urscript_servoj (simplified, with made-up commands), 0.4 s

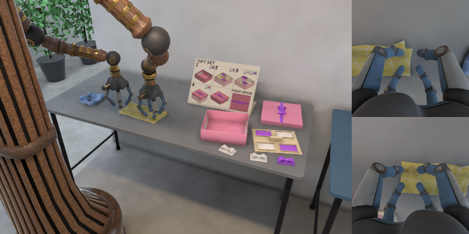R joints 69 47 -125 86 43 -61 -1, 501 -307 50, 0 0 -100, 71 70 0, 56, tips 0 -38 179, 38 0 179, 1 38 179, -38 0 180. L joints 15 28 -83 68 29 -73 9, 519 -67 52, 0 0 -100, -64 77 -1, 55, tips 0 37 179, 38 0 179, 0 -38 179, -36 0 178. Torso joints 681. Base. Camera -678 -1068 858, 76 39 -52, 45 -89 -3
right: servoj([1.2079, 0.8261, -2.1854, 1.4924, 0.7457, -1.0716, -0.0213])
right: rq_move(182)
right: set_thumb([0.000, -0.038, 0.179])
right: set_index([0.038, 0.000, 0.179])
right: set_middle([0.001, 0.038, 0.179])
right: set_ring([-0.038, 0.000, 0.180])
left: servoj([0.2625, 0.4842, -1.4510, 1.1912, 0.4981, -1.2819, 0.1503])
left: rq_move(183)
left: set_thumb([0.000, 0.037, 0.179])
left: set_index([0.038, 0.000, 0.179])
left: set_middle([0.000, -0.038, 0.179])
left: set_ring([-0.036, 0.000, 0.178])
set_torso([0.681])
set_base([0.000, 0.000, 0.0000])

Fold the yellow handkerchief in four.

right: servoj([1.1264, 0.9028, -2.1986, 1.4984, 0.8236, -1.0368, -0.2708])
right: rq_move(181)
right: set_thumb([0.000, -0.037, 0.179])
right: set_index([0.037, 0.000, 0.179])
right: set_middle([0.000, 0.038, 0.180])
right: set_ring([-0.038, 0.000, 0.178])
left: servoj([0.5516, 0.4588, -1.5490, 1.3813, 0.4640, -1.4052, 0.0424])
left: rq_move(185)
left: set_index([0.037, 0.000, 0.179])
left: set_middle([0.000, -0.037, 0.179])
left: set_ring([-0.037, 0.000, 0.179])
